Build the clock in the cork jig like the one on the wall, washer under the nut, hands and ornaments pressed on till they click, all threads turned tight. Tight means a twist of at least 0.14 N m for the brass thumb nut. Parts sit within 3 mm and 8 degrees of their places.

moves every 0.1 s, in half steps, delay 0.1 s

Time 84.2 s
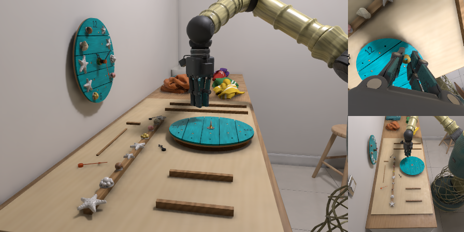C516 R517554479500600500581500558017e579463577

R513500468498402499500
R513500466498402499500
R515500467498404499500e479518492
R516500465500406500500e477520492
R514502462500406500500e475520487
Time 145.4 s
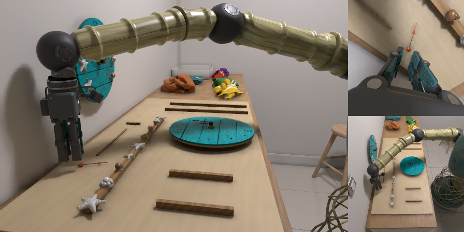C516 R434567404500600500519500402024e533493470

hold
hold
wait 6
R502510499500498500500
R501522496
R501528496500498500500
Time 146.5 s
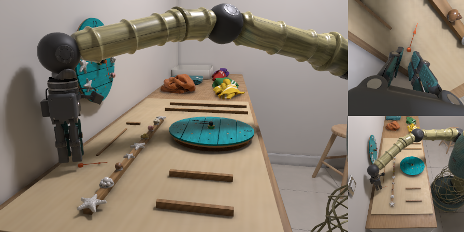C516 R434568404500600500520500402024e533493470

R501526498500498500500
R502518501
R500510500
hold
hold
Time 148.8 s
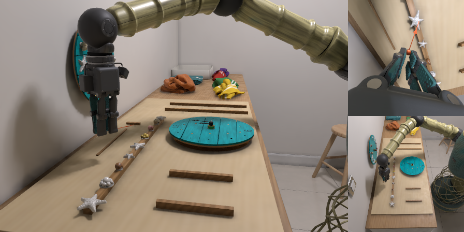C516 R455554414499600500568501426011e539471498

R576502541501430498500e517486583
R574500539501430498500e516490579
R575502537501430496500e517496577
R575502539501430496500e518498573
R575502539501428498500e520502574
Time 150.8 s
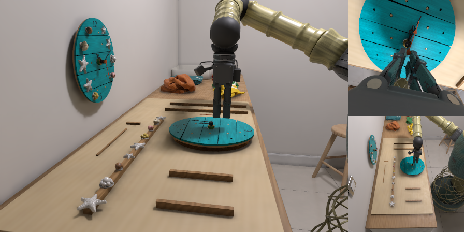C516 R532557455499600500520500598011e564473568

R501504498
hold
hold
hold
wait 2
R490500497500498500500
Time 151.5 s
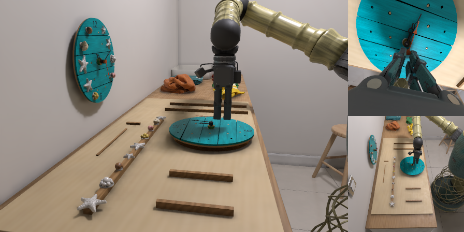C516 R532558455500600500521500598011e563473568

R482500497498496501500
R480502497
R486502498
R492504498
R499506498
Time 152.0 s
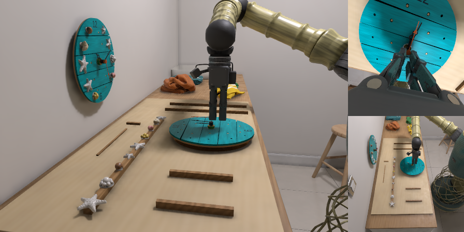C516 R528559454500600499519501598011e562474568

R501508498
hold
R500502500
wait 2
R500500500
R500498500
R501496498
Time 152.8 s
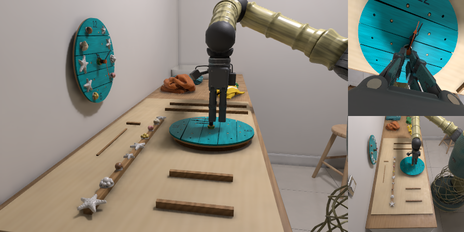C516 R528560454499600499519501598011e562474568

R501498498
R501502498
R500506500
hold
hold
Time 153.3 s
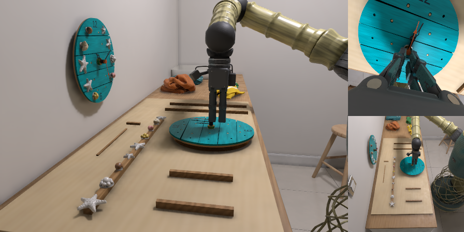C516 R528560454499600499519501598011e562474567

hold
R501502498
R501506498
R500508500
R502510501
R502512501e496512501
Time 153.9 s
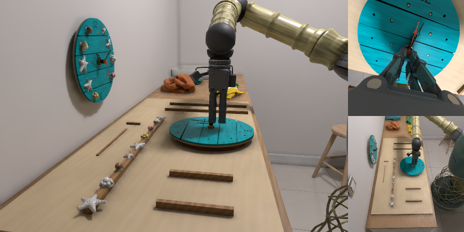C516 R528561454499600499519501598011e562474567

R500514500
R500516500
hold
hold
R500508500
R500502500501500496510
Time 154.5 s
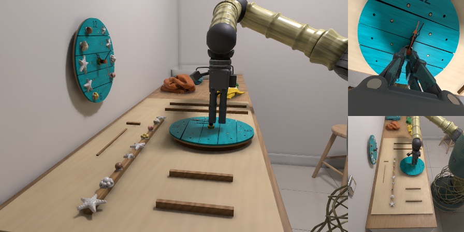C516 R528561454498600499519502598011e562475568

R502500501501500498509
hold
hold
R500498500
R499490498
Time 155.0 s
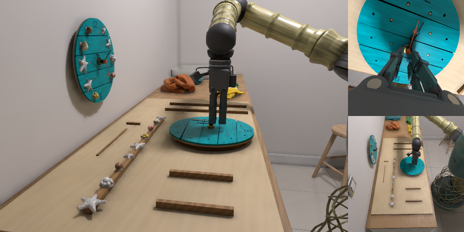C516 R528561454499600499519501598020e562475567

R499478498
R496470493
R490470485500500500505
R468478456e474492458
R449486428501500498510e453494427
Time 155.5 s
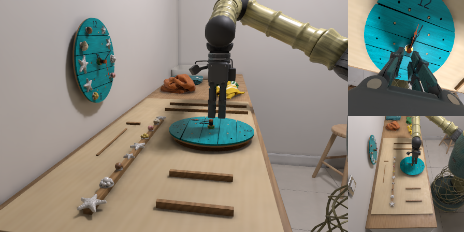C516 R527555453499600499519501598020e562472566

R437498411e444496406
R434502406500500500515e447498403
R434504406e450504402
R432504407499500502505e454508403
R432504405e458510402
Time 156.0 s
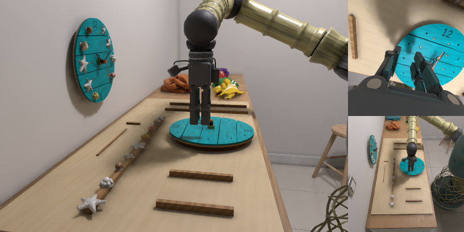C516 R511554430501600499519501598035e549472543

R434504406499500502504e462512401
R434504406e465518399
R432504407499500502505e470518397
R432504407e474522396
R434504406501500504505e477526392
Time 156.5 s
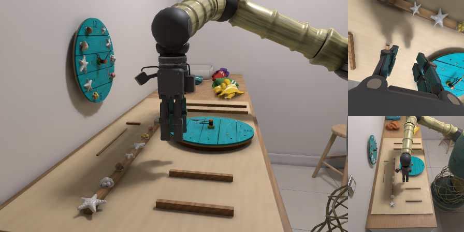C516 R493555405501600500519500598050e539476515

R434504406e482530391
R432504405499500502500
R432504407
R432504405
R432506405e504550371
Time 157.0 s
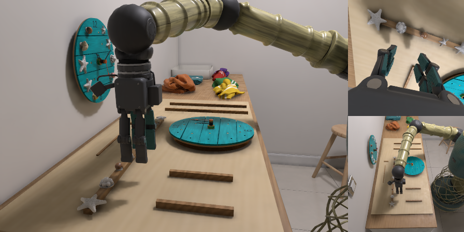C516 R476556380501600500519500598055e534484484

R435510410e511556368
R450524431e515550392
R467534454e512546426
R483528479
R493518496
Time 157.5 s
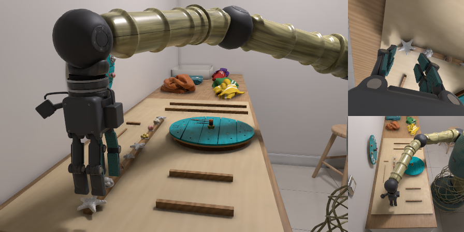C516 R462561360502600500519500598055e537498454

R498506501
hold
hold
hold
hold
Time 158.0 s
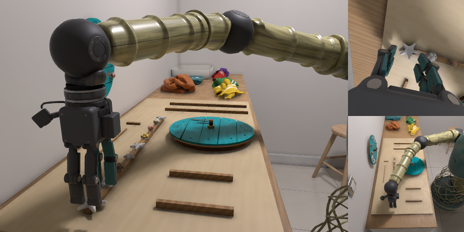C516 R461563359500600500519500598055e537499452

hold
R500500500
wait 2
R491508502
R482516504
R481528503
R485532500
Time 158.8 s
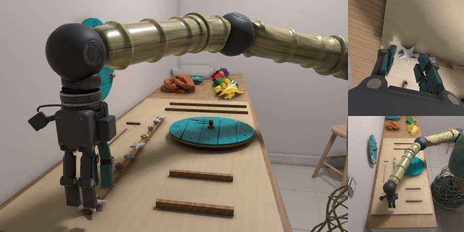C516 R458566359501600500519500598055e537501451

R492524498
R496510499
R500504500
hold
R502500501500500500468
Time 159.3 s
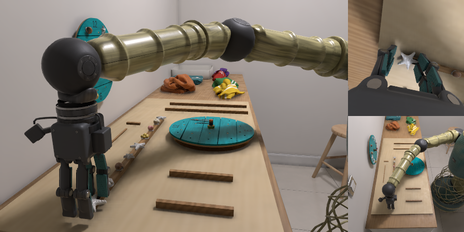C516 R457570359500600500519500598055e537505449

hold
hold
hold
hold
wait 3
R500486500
